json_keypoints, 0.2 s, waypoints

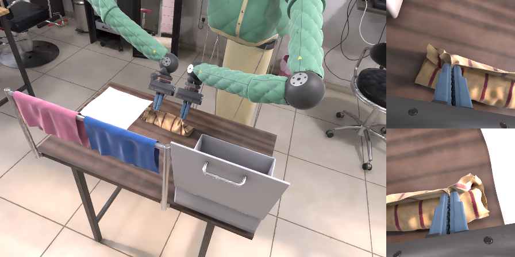R 607 -66 830, 59 18 -79, 29 -96 -1, 2. L 571 60 831, 60 17 -78, 28 -96 1, 2. Camera 1330 587 1653, -62 -38 -69, -60 80 10
{"right": {"points": [535.9, -88.3, 924.8, 603.5, -55.8, 830.4, 609.8, -77.0, 830.2]}, "left": {"points": [499.0, 39.5, 924.8, 573.8, 49.1, 830.8, 567.7, 70.2, 830.6]}}

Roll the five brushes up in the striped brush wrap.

{"right": {"points": [514.4, -95.7, 910.4, 591.2, -60.8, 824.3, 597.9, -83.7, 824.3]}, "left": {"points": [477.6, 34.0, 909.6, 561.5, 46.3, 823.8, 554.7, 69.2, 823.7]}}
